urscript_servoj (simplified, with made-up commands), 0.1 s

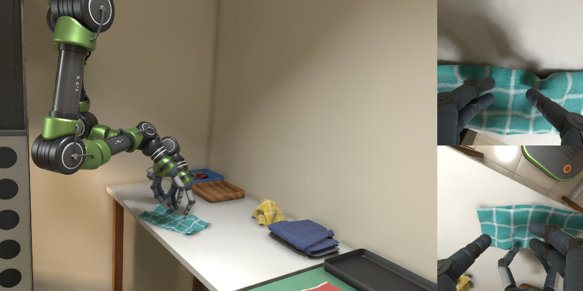R joints -38 -19 115 -46 -86 -88, 377 -108 918, 21 3 -98, -61 78 -11, 48, tips 0 -33 145, 12 32 146, -12 32 147. L joints -30 0 87 22 -55 142, 445 -22 841, -1 3 -100, 50 -86 -3, 39, tips 0 29 146, 12 -27 147, -12 -28 147. Torso joints 754. Base. Camera -37 -1337 1376, 42 89 -20, 91 -42 6
right: servoj([-0.6669, -0.3239, 2.0062, -0.8059, -1.5076, -1.5272])
right: rq_move(159)
right: set_thumb([0.000, -0.033, 0.145])
right: set_index([0.012, 0.032, 0.146])
right: set_middle([-0.012, 0.032, 0.147])
left: servoj([-0.5152, 0.0074, 1.5114, 0.3894, -0.9555, 2.4754])
left: rq_move(175)
left: set_thumb([0.000, 0.029, 0.146])
left: set_index([0.012, -0.027, 0.147])
left: set_middle([-0.012, -0.028, 0.147])
set_torso([0.754])
set_base([0.000, 0.000, 0.0000])

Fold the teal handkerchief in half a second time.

right: rq_move(158)
right: set_thumb([0.000, -0.033, 0.146])
right: set_index([0.012, 0.032, 0.147])
right: set_middle([-0.012, 0.032, 0.146])
left: servoj([-0.5181, 0.0072, 1.4996, 0.3941, -0.9408, 2.4722])
left: rq_move(174)
left: set_index([0.012, -0.028, 0.147])
set_base([0.000, 0.000, 0.0001])
